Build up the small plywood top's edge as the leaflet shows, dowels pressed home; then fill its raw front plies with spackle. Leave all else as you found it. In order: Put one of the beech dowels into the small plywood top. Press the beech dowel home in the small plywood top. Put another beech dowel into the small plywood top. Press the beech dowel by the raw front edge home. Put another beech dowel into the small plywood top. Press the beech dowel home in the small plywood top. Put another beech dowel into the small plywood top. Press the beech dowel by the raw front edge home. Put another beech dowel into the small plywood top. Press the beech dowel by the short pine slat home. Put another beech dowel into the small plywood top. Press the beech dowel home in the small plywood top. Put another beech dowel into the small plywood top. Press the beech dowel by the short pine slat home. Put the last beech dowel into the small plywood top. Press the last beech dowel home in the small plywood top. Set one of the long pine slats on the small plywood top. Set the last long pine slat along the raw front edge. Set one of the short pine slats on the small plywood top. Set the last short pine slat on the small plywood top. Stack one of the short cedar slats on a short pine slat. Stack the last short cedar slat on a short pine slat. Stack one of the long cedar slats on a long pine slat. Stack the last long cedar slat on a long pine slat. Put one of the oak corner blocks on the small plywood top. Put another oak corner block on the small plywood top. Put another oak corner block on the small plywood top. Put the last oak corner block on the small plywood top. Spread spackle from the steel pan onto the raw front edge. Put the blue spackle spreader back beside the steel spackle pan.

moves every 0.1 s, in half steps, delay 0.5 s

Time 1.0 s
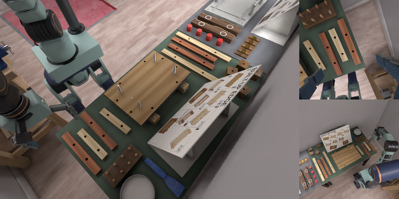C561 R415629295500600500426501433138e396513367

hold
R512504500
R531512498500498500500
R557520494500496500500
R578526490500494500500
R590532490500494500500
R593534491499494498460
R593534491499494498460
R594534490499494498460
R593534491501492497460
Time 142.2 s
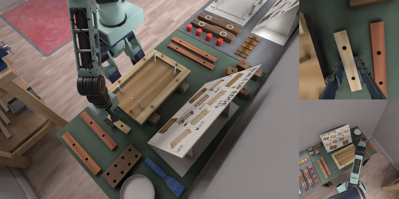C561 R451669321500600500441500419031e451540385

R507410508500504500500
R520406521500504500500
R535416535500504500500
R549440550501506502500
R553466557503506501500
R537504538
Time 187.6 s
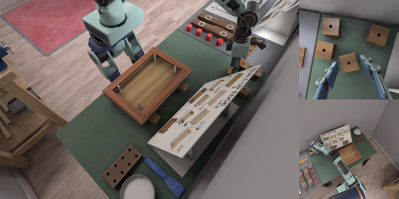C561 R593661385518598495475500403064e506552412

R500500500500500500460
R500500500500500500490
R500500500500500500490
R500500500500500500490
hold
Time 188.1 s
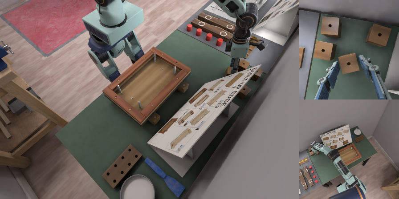C561 R593662385519598495475499403054e506552412

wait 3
R493482500500502500500
R483460499500506500500
R456446496500510500500
R430444496500514500500e441432507
R414446493500514500500
R407450493501514502500
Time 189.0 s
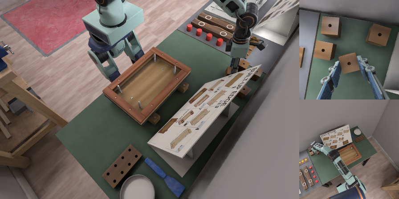C561 R593662385518598495475500403047e506552412

R407456493502516503500
R407458493501516502500
R405460494501516502500
R403460493501516502500
R405460494502516503500
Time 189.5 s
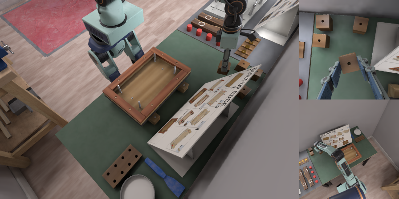C561 R577648383519598492464499407047e494537414

R406460491502516503500
R406462491501516502500
R404464492501516502500
R403470493501516502500
R410480494501514502500
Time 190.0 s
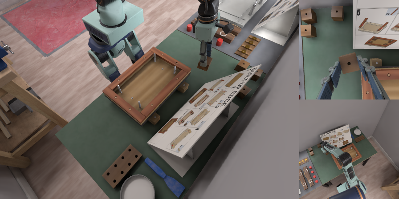C561 R551637381518598490450500413047e475522422

R441508496501508502500
R477532497499504503500
R497528499
R500510500
hold
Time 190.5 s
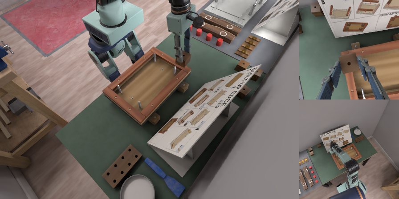C561 R525627379516598488438501422047e458513434

hold
R502502499
R500506500
R500508500
R500508500
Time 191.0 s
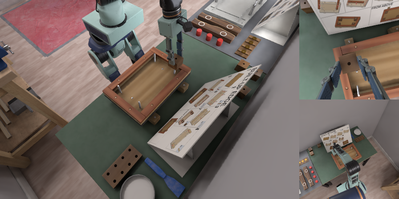C561 R520631379515598487436500423047e456512435

R500508500
R500508500
R500506500
hold
hold
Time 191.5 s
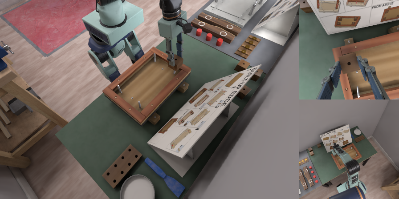C561 R520633379515598487436500423047e457512434

hold
R500516500
R500532500
R500540500
R498540501
R498536501
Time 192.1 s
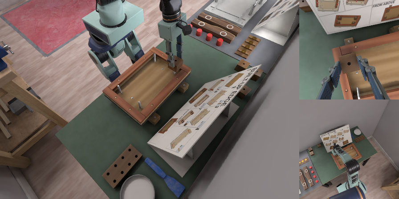C561 R520634379515598487436500423047e457513434

R500530500
R500522500
R500514500
R500506500
hold
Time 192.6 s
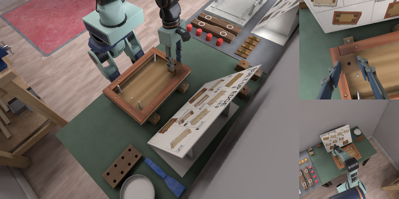C561 R520642379515598487436500424047e460514430

hold
R500500500
hold
hold
hold
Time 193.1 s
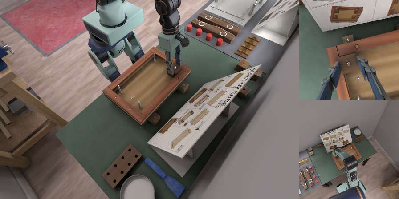C561 R520647379515598487436500423047e463516427

R500500500500500500513
hold
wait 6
R500492500500500500504
R502474499
R514456503
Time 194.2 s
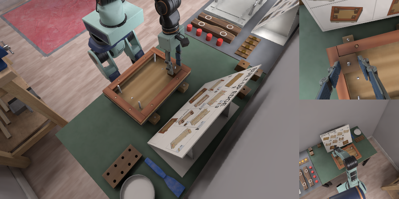C561 R520647379515598487436500424057e463516427

R543446509
R575452513
R596476517
R602498518
R603510520
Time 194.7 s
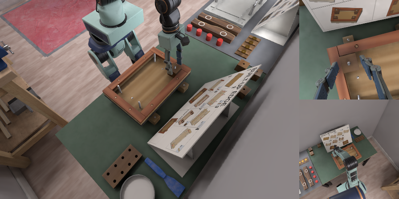C561 R520645379515598487436500424064e461515428

R603516520
R603520520
R605520519
R602520518
R600520519
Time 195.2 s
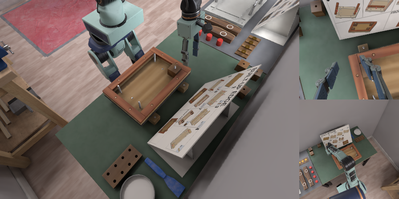C561 R540636382514598487436499423064e468517428

R603520520
R603520520
R602522518
R602526518
R599532517
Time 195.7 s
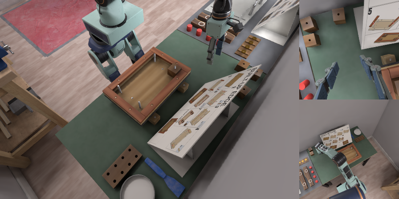C561 R568641388514598487436499423064e488528424

R586538516
R563540511
R536532506
R515516502
hold
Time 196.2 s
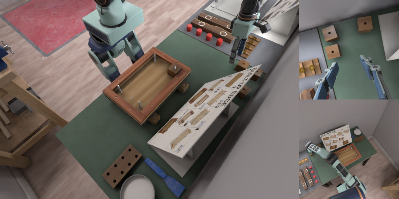C561 R596647393513598487436499423064e508546424

hold
hold
R500514500
R500528500
R500530500502500499500
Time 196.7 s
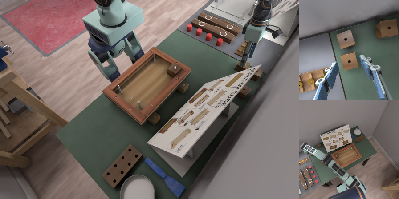C561 R610655396514598487436499423064e519562425

R500524500
R499514498
R500508500
R500502500
R500500500500500500460
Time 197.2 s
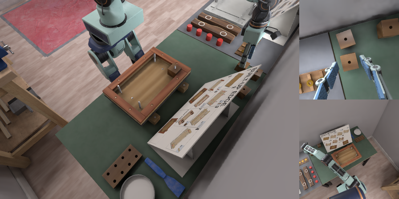C561 R610658396515598487436499423064e519563425

R500500500500500500460
R500500500500500500460
R500500500500500500460
R500500500500500500490
R500500500500500500490
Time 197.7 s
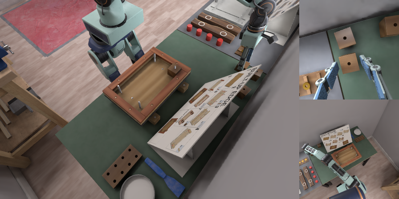C561 R610662396515598487436500423064e519564424

R500500500500500500490
hold
hold
hold
hold
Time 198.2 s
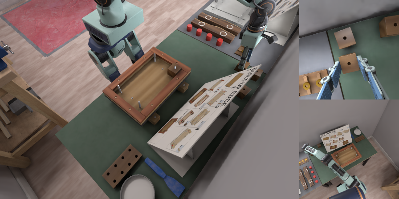C561 R610662396515598488436500423047e519564424

R497474499
R492448498
R474422492
R453414488
R430420481
R413436475
R402456473
R396468471
R396478471499500503500
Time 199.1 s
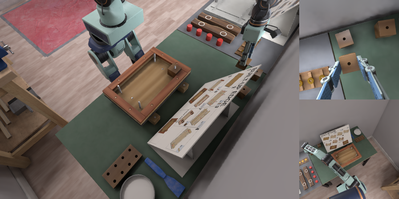C561 R608652395515598487436500423047e516557424

R395482470
R393484469e425452496
R391484470
R393484469
R394482471
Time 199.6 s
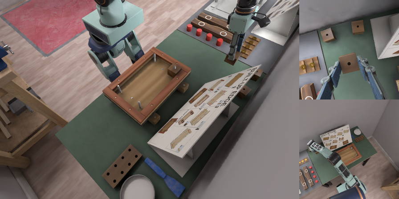C561 R584637389516598488436501423047e496534423

R394482471
R394484471
R395484470
R394484471
R393482469
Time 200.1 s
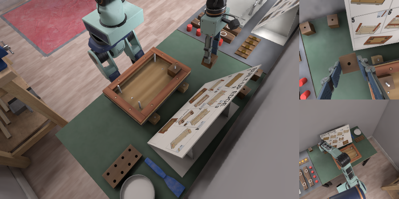C561 R555632380516598487436500423047e476521424

R393482469
R393484469
R395484470
R395484470
R394484471
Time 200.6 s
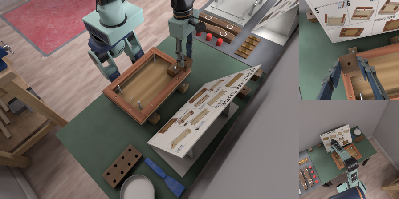C561 R526627372516598487436501423047e459514431

R393484469
R394486471
R393490469
R394496471
R402516473
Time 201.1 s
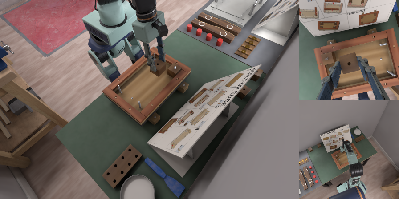C561 R497623364516598488436501423047e448510438

R416538476
R451552485
R485552495
R501534502
hold
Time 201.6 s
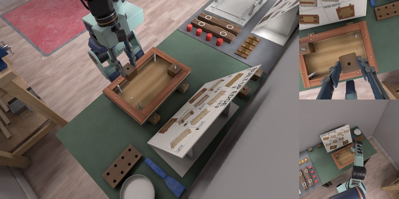C561 R469620356517598488436501423047e444510440

R500500500
hold
R500500500
hold
R500502500
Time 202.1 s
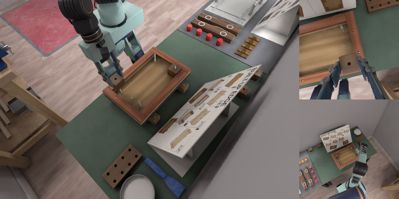C561 R457631352516598487436501423047e443511432

R500506500
R500510500
R500510500
R500508500
R500508500
R500508500
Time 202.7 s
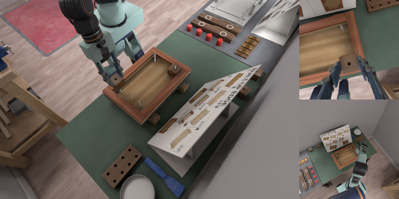C561 R457631352516598487436500423047e443511432

hold
hold
hold
R500516500
R500534500
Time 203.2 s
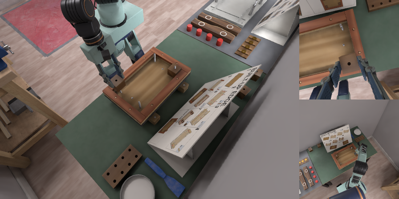C561 R457634352516598487436500423047e443512430

R502542499
R500538500
R500534500
R502530499
R502522499
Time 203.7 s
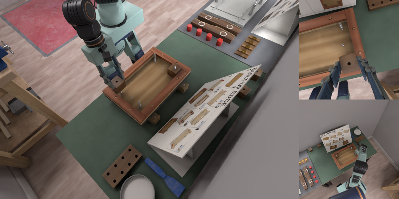C561 R457637352516598487436500423047e443512429

R500514500
R500508500
hold
hold
R500500500
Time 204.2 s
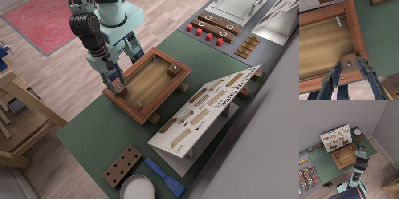C561 R457646352515598487435500424047e444514422

hold
hold
hold
R500500500500500500513
hold
hold
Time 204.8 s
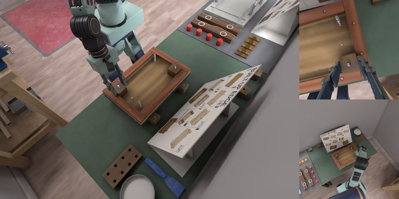C561 R457647352515598488436501424047e444515421

hold
R500494500500500500504
R500474500
R507450503
R520426506499502498500
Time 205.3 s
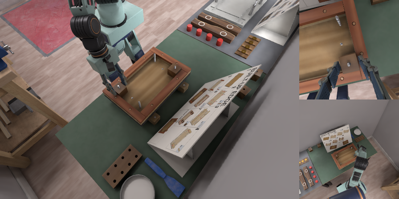C561 R457647352515598487436500424060e444515421

R541420510
R567438518499502498500
R590466525499502498500
R601490528499502498500
R601504528499502498500
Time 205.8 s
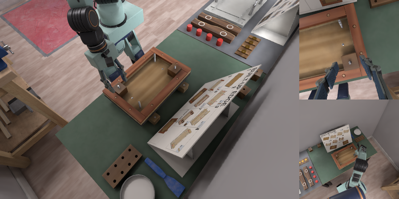C561 R458639353516598487435500424064e444513426

R601514528498502497500
R601520528
R598522527498502497500
R601522528
R602522530498502497500
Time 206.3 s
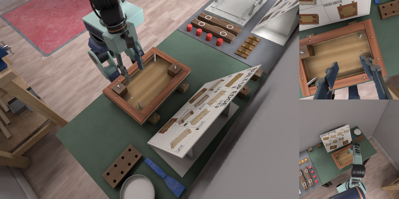C561 R479628359517598485434500425064e446510438

R599522529498502497500
R600522526
R598522527498502497500
R601522528497502495500
R599520529
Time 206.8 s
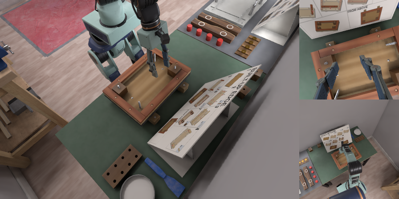C561 R506634366517597483432500427064e452512434

R599520529498502497500
R600522526498502497500
R600522526498502497500
R600522522498502497500
R601522512498502497500
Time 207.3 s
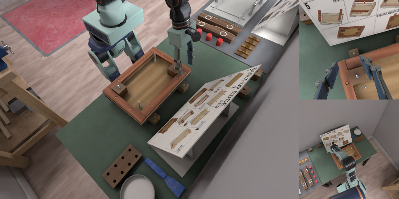C561 R533640374519596481431499428064e465516429

R601522497497500495500
R601522481497500495500
R595522468498502497500
R590522452498502497500
R583520440497502495500
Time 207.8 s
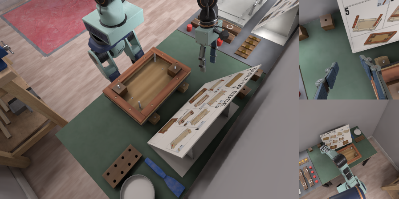C561 R560646381520596479429499429064e484524428

R575516427
R562514425496502498500
R545512435
R528508457498500497500
R513500478
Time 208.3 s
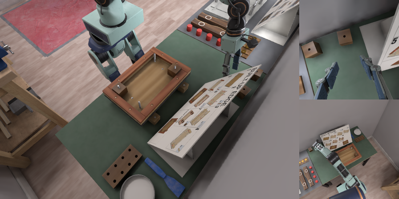C561 R587652373521595477428499430064e502540423

R503498493
hold
hold
R500514500
R502528499
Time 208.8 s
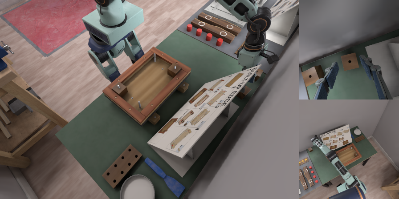C561 R600655358522594476428499431064e511559414

R502532499
R499526498
R498516501
R500508500
hold
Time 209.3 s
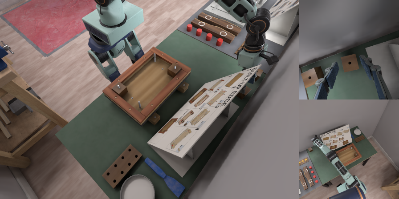C561 R601657358523594475428499431064e512559413

hold
R500500500500500500460
R500500500500500500460
R500500500500500500460
R500500500500500500460
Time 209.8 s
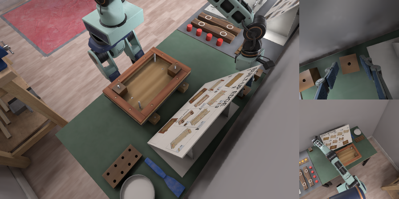C561 R601661358523594475428499431064e513562413

R500500500500500500460
R500500500500500500490
R500500500500500500490
R500500500500500500490
hold
hold
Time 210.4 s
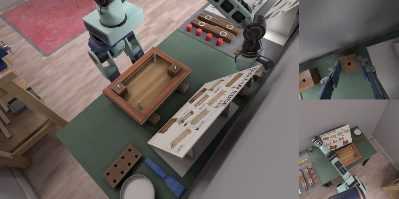C561 R601661358523594475428499431047e513562413

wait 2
R498476501500506500500
R496450505500512500500
R487426522500522500500
R474422542500530500500
R453438561498536501500
R431462572499538503500
R414476563501538502500
R404478551501538502500
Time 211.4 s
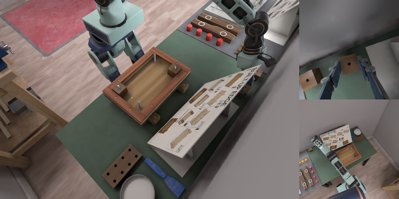C561 R600656358522594474425500434047e512559414

R398478540501538502500e451440543
R398476536501536502500
R395476531502538503500
R395476531502538503500
R395478528501538502500
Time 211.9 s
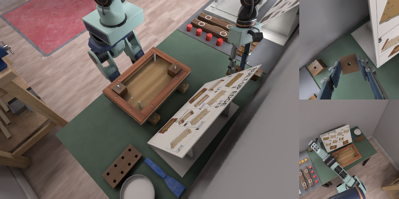C561 R586642373514594468408500461047e505540431

R394476529499538503500
R394476529499538503500
R394476529501538502500
R394476529501538502500
R393476527502536503500
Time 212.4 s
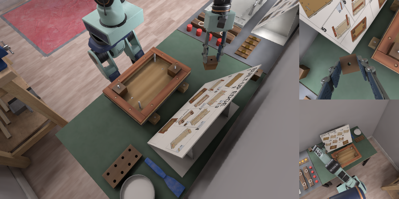C561 R558636383502594466400501495047e491524442

R394478529502538503500
R394480529501538502500
R394486529501538502500
R401494525499534503500
R433518517499524503500
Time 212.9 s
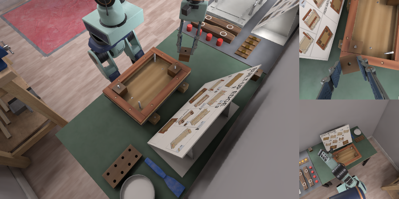C561 R529630390491594468405501530047e472515449

R470536509501512502500
R494528501
R499510498501502502500
hold
R500500500
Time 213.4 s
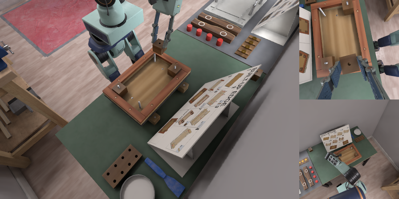C561 R501626398481594473420500560047e450509450

hold
R501504502
R501506502
R500508500
R500510500
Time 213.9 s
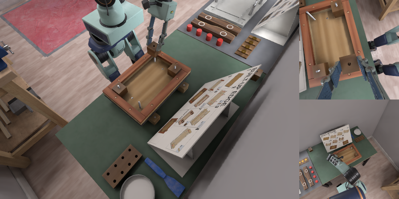C561 R497631399478594475424499565047e453510449

R500510500
R500508500
hold
R500502500
hold
